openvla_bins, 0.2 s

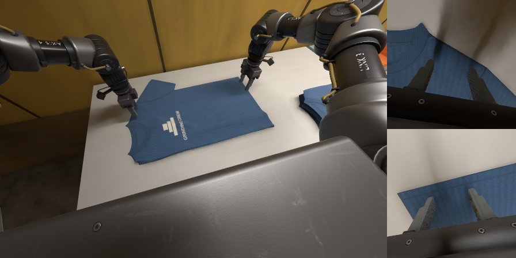R 291 -256 738, 0 51 86, 26 83 -49, 61. L -296 -100 649, 0 51 86, -26 -83 49, 61. Base. Head -15 60. Camera 1350, 0 -50 -87

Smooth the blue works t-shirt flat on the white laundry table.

128 127 131 128 128 128 141 127 127 131 128 128 128 141 128 128 128 128 128
